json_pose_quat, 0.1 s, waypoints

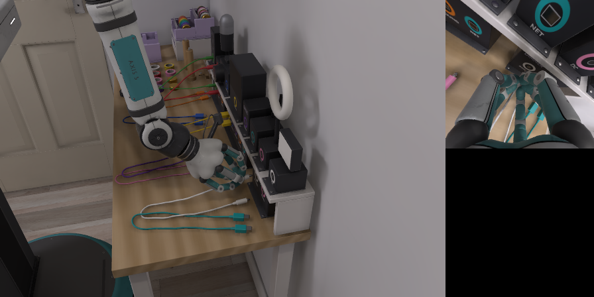R 650 -204 61, 73 2 -69, -19 -96 -22, 9, tips 0 -13 144, 11 -4 144, 7 9 143, -7 12 144, -11 -5 144. Base. Camera 470 -896 682, 16 78 -60, 97 -22 -2
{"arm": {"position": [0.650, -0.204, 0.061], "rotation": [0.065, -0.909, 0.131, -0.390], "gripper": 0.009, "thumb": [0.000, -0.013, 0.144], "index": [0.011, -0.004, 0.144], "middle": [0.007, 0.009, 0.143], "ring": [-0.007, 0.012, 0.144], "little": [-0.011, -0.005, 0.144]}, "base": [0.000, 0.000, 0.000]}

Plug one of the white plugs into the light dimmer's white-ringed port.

{"arm": {"position": [0.655, -0.207, 0.057], "rotation": [0.066, -0.910, 0.137, -0.387], "gripper": 0.000, "thumb": [0.000, -0.012, 0.144], "index": [0.009, -0.003, 0.142], "middle": [0.006, 0.008, 0.142], "ring": [-0.006, 0.008, 0.142], "little": [-0.009, -0.002, 0.143]}}
